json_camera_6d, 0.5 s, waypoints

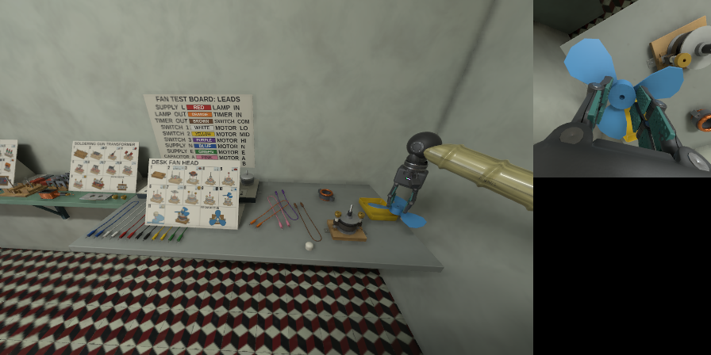R 508 101 683, -1 89 45, -70 -33 64, 40. Base. Camera 556, 0 -89 -46
{"arm": {"position": [0.508, 0.101, 0.683], "rotation": [-0.718, 0.311, -0.623, -0.696, -0.332, 0.637], "gripper": 0.040}, "base": [0.000, 0.000, 0.000]}

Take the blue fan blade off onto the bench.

{"arm": {"position": [0.525, 0.182, 0.723], "rotation": [-0.889, 0.210, -0.406, -0.457, -0.408, 0.790], "gripper": 0.001}, "base": [0.000, 0.000, 0.000]}
